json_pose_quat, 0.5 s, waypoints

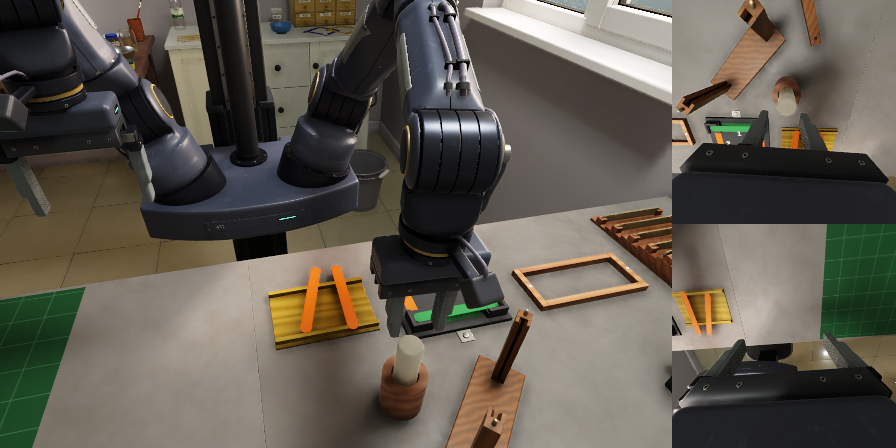R 401 -195 265, 0 0 -100, 0 -100 0, 110. L 596 158 161, -1 0 -100, -8 -100 0, 44. Base. Camera 874 -11 547, -77 19 -61, 24 97 1
{"right": {"position": [0.401, -0.195, 0.265], "rotation": [0.000, -1.000, 0.000, 0.001], "gripper": 0.110}, "left": {"position": [0.596, 0.158, 0.161], "rotation": [0.001, -0.999, 0.039, 0.003], "gripper": 0.044}, "base": [0.000, 0.000, 0.000]}

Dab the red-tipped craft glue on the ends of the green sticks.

{"left": {"position": [0.603, 0.153, 0.091], "rotation": [0.000, -1.000, 0.002, -0.001]}}
